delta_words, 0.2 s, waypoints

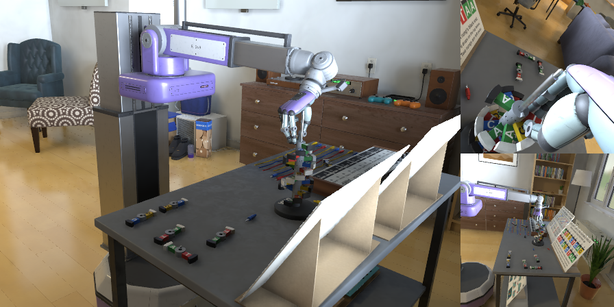R 191 312 1106, 2 99 -11, -85 -4 -53, 9, tips 15 35 122, 24 59 122, 7 58 123, -8 29 64, -17 31 56. Base. Camera 525, 1 31 95, 100 -3 0

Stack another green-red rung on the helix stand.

R up 1 tipaway 0 open 1t500499500i500501500m500501500r499500500l499500500 B500500500
